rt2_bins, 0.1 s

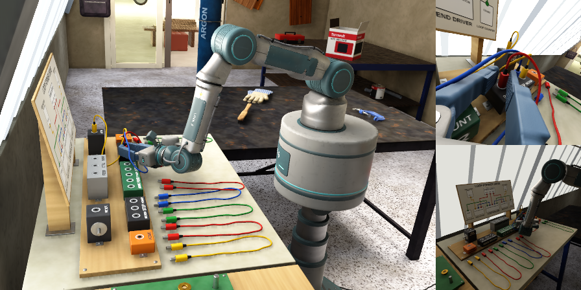R 713 25 66, 75 -65 -11, -65 -76 -1, 20. Base. Camera 630 1396 655, -15 -91 -38, -99 13 7

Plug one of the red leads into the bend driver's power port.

0 125 129 129 128 128 128 199 128 128 128
